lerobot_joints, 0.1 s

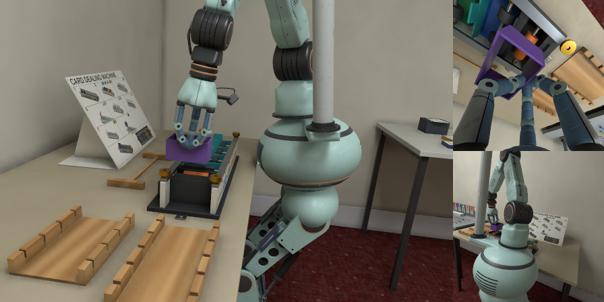R joints -62 24 117 -28 34 -11, 223 388 160, 16 1 -99, -11 99 -1, 0, tips 0 -13 144, 6 2 146, -4 -1 146. Torso joints 267. Base. Camera 61 1135 368, 9 -96 -28, -99 -12 7
{"j1.pos": -62.5, "j2.pos": 23.5, "j3.pos": 116.7, "j4.pos": -27.7, "j5.pos": 34.1, "j6.pos": -11.3, "grip.pos": 0, "thumb_x.pos": 0.0, "thumb_y.pos": -13.3, "thumb_z.pos": 144.5, "index_x.pos": 5.9, "index_y.pos": 1.6, "index_z.pos": 145.8, "middle_x.pos": -3.8, "middle_y.pos": -0.6, "middle_z.pos": 145.7, "t1.pos": 267.1, "forward.pos": 0.0, "left.pos": 0.0, "turn_left.pos": 0.0}

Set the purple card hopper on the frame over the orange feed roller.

{"j1.pos": -64.5, "j2.pos": 24.8, "j3.pos": 117.6, "j4.pos": -28.7, "j5.pos": 32.6, "j6.pos": -8.2, "grip.pos": 13, "thumb_x.pos": 0.0, "thumb_y.pos": 3.2, "thumb_z.pos": 134.7, "index_x.pos": -19.6, "index_y.pos": -10.9, "index_z.pos": 126.1, "middle_x.pos": 22.6, "middle_y.pos": -12.6, "middle_z.pos": 124.3, "t1.pos": 267.1, "forward.pos": -0.1, "left.pos": 0.2, "turn_left.pos": 0.0}
